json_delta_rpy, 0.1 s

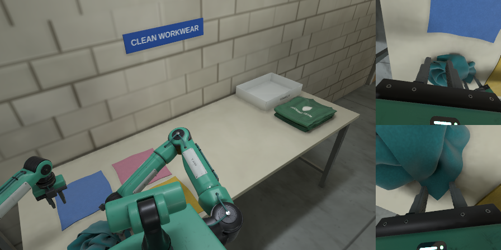R 399 36 16, 0 2 -100, 69 -72 -2, 44. L 570 231 199, -1 0 -100, 0 -100 0, 31. Base. Camera -287 86 1025, 70 -42 -58, -54 -84 -5

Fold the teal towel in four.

{"right": {"position": {"x": 0.3, "y": -0.3, "z": 0.2}, "grip": 0.37}}
